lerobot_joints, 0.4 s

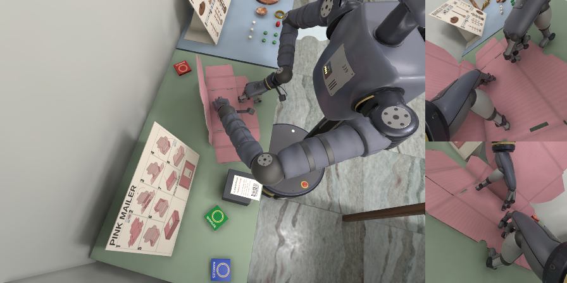R joints 9 47 -70 133 -22 -77 77, 329 -134 4, 16 1 -99, 99 6 16, 34, tips 16 12 109, 16 78 108, 6 44 74, -10 40 66, -21 39 60. L joints 75 17 -112 87 90 -25 -21, 455 -71 13, 2 -3 -100, -6 100 -3, 96, tips 12 14 122, 21 -105 125, 2 -113 125, -12 -107 122, -28 -104 102. Torso joints 694. Base. Camera 546 470 973, -3 -38 -92, -100 6 1
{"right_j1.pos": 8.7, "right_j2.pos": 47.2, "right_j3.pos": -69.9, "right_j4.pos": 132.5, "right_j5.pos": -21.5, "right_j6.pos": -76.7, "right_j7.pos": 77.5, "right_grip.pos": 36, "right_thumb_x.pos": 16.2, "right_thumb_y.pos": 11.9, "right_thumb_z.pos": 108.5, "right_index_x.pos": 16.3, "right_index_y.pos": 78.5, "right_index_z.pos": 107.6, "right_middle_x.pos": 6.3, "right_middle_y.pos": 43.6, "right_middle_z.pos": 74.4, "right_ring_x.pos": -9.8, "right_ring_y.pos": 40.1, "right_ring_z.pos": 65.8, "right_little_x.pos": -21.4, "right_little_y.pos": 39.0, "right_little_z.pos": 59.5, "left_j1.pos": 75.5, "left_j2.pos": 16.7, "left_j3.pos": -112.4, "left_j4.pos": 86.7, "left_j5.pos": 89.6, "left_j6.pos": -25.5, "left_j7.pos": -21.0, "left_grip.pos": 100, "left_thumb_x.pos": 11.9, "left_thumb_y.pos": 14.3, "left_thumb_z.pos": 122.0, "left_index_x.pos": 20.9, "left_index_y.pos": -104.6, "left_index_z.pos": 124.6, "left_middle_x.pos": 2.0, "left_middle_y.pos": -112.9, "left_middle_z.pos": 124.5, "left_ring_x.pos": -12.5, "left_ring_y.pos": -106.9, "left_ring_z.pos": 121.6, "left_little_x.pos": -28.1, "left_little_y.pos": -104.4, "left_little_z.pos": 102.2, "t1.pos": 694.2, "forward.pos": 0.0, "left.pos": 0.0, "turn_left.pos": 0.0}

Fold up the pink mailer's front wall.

{"right_j1.pos": 10.6, "right_j2.pos": 47.1, "right_j3.pos": -68.2, "right_j4.pos": 134.1, "right_j5.pos": -18.8, "right_j6.pos": -78.3, "right_j7.pos": 75.6, "right_grip.pos": 19, "right_thumb_x.pos": 16.0, "right_thumb_y.pos": 20.3, "right_thumb_z.pos": 105.0, "right_index_x.pos": 16.3, "right_index_y.pos": 78.6, "right_index_z.pos": 107.6, "right_middle_x.pos": 6.3, "right_middle_y.pos": 43.6, "right_middle_z.pos": 74.5, "right_ring_x.pos": -9.7, "right_ring_y.pos": 40.2, "right_ring_z.pos": 65.1, "right_little_x.pos": -21.2, "right_little_y.pos": 39.0, "right_little_z.pos": 59.6, "left_j1.pos": 73.7, "left_j2.pos": 15.5, "left_j3.pos": -112.8, "left_j4.pos": 84.0, "left_j5.pos": 91.6, "left_j6.pos": -26.8, "left_j7.pos": -23.6, "left_grip.pos": 97, "left_thumb_x.pos": 20.0, "left_thumb_y.pos": 7.0, "left_thumb_z.pos": 124.9, "left_index_x.pos": 21.3, "left_index_y.pos": -105.9, "left_index_z.pos": 124.2, "left_middle_x.pos": 6.0, "left_middle_y.pos": -107.3, "left_middle_z.pos": 126.2, "left_ring_x.pos": -12.5, "left_ring_y.pos": -106.9, "left_ring_z.pos": 121.5, "left_little_x.pos": -28.1, "left_little_y.pos": -104.4, "left_little_z.pos": 102.2, "t1.pos": 693.2, "forward.pos": 0.0, "left.pos": 0.0, "turn_left.pos": 0.0}
